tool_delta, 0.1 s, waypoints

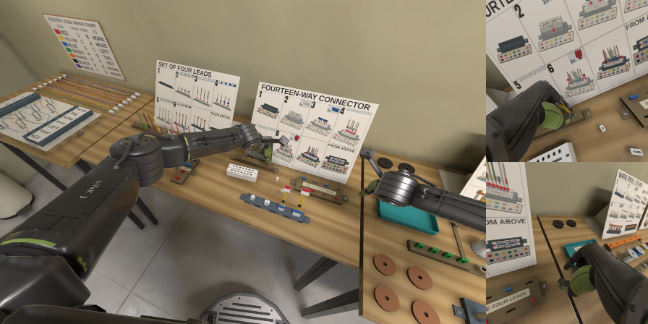R 406 544 344, -11 96 27, 92 0 39, 10, tips 15 29 125, 15 65 126, 6 43 74, -10 40 66, -21 39 60. L 102 568 512, 21 97 -7, -32 0 -95, 0, tips 15 -37 125, 17 -51 125, 6 -44 68, -9 -41 60, -21 -40 55. Base. Head 6 49. Camera 1426, 0 75 66, 100 0 0

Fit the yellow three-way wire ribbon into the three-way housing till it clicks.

R500501499501500499500t500500500i500500500m500500500r500500500l500500499 L506501477500501499500t501491497i501502499m500499499r500499499l500499499 B500500500
